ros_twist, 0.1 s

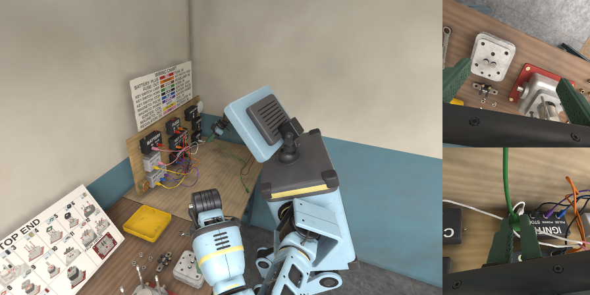R 547 -509 139, 56 19 -81, -31 95 2, 11. L 340 335 229, 0 0 -100, -1 100 0, 110. Base. Camera 229 747 870, 15 -84 -52, -98 -20 4

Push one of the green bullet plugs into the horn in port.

right_twist: {linear: {x: 0.109, y: -0.230, z: 0.044}, angular: {x: 0.01, y: 0.00, z: -0.76}}
right_gripper: {position: 0.000}
left_twist: {linear: {x: 0.000, y: 0.000, z: 0.000}, angular: {x: 0.00, y: 0.00, z: 0.00}}
left_gripper: {position: 0.110}
cmd_vel: {linear: {x: 0.000, y: 0.000}, angular: {z: 0.00}}
